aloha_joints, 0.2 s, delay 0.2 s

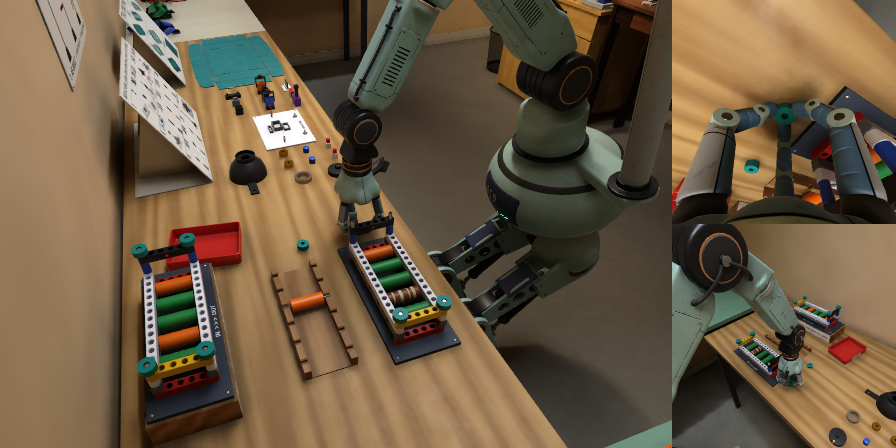R joints -8 26 113 -3 30 -84, 420 63 10, 0 0 -100, -8 100 0, 20, tips 0 -17 146, 16 9 146, -15 9 146. Torso joints 151. Base. Camera 647 838 683, -17 -75 -64, -97 25 -3
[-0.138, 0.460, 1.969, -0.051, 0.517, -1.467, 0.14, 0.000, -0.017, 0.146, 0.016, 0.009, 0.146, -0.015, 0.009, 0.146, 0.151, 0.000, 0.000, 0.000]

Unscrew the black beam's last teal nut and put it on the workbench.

[-0.138, 0.454, 1.970, -0.051, 0.521, -1.468, 0.25, 0.000, -0.027, 0.146, 0.024, 0.014, 0.146, -0.023, 0.014, 0.146, 0.151, 0.000, 0.000, 0.000]
